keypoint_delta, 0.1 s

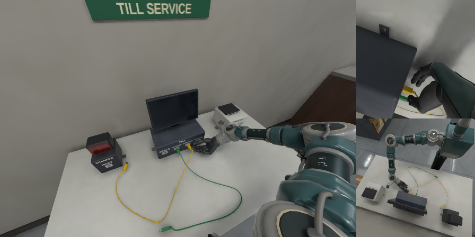R 97 590 407, -100 6 -5, 6 100 -4, 26, tips 15 27 124, 24 68 125, 6 68 125, -10 40 60, -21 39 55. Base. Camera 647, 0 68 74, 100 0 0

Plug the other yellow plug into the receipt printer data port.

R525493488500495500500504500t500499500i500501500m500500500r500500502l500501501 B500500500
